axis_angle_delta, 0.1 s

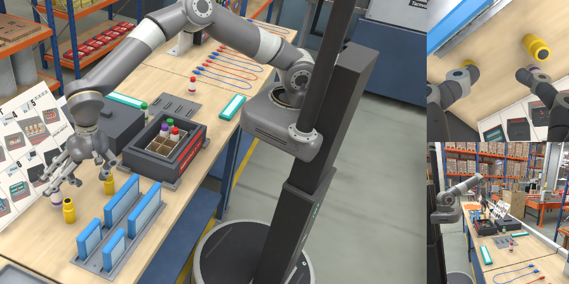R 391 592 140, 1 2 -100, 43 90 3, 48, tips 0 -37 176, 30 124 157, 0 34 178, -30 124 157. Base. Camera -308 1118 965, 39 -69 -61, -81 -57 12

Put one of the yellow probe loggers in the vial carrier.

position: 1.2 4.8 -0.5; rotation: 0.51 -0.50 0.70 1.1; gripper: 4.8; thumb: 0.0 0.0 0.0; index: 0.0 0.0 0.0; middle: 0.0 0.0 0.0; ring: 0.0 0.0 0.0
base: 0.0 0.0 0.0
